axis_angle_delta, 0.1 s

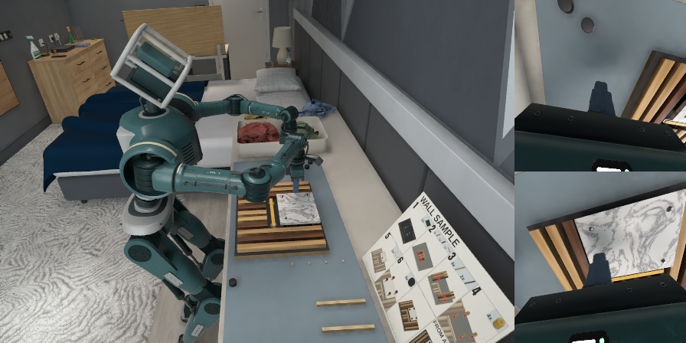R 509 -6 101, 0 0 -100, -1 -100 0, 0. L 513 244 102, 0 0 -100, -1 -100 0, 0. Base. Camera 358 -1075 858, 0 85 -53, 100 -4 -5

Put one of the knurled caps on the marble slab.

right position: -0.3 -0.4 -0.1; gripper: 0.0
left position: -0.6 0.2 0.0
base: 0.0 0.0 0.0
